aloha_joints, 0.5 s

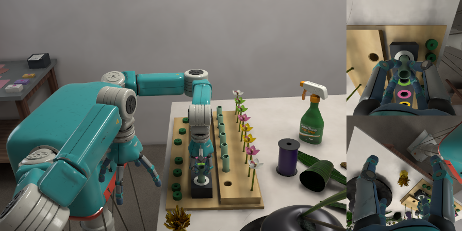R joints 95 81 -48 130 129 -105 -11, 271 -261 310, 0 0 -100, 0 100 0, 126, tips 0 -73 123, 72 0 123, 0 72 123, -72 0 123. L joints 82 35 -68 104 -91 93 -42, 397 67 105, -2 -1 -100, -59 -80 2, 19, tips 0 16 123, 16 0 123, 0 -16 123, -16 0 123. Torso joints 607. Base. Camera 562 -931 869, -21 85 -47, 98 20 -7
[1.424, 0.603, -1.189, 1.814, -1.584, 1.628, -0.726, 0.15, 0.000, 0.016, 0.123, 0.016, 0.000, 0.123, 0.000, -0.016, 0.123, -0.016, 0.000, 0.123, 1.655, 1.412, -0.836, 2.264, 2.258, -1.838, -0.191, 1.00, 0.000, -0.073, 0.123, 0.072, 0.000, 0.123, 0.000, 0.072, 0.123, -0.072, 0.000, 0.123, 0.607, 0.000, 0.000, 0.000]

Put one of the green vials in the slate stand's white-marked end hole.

[1.412, 0.602, -1.198, 1.816, -1.600, 1.618, -0.727, 0.03, 0.000, 0.005, 0.117, 0.000, 0.000, 0.115, 0.000, 0.000, 0.114, 0.000, 0.000, 0.115, 1.654, 1.411, -0.837, 2.264, 2.258, -1.838, -0.192, 1.00, 0.000, -0.073, 0.123, 0.072, 0.000, 0.123, 0.000, 0.072, 0.123, -0.072, 0.000, 0.123, 0.607, 0.000, 0.000, 0.000]
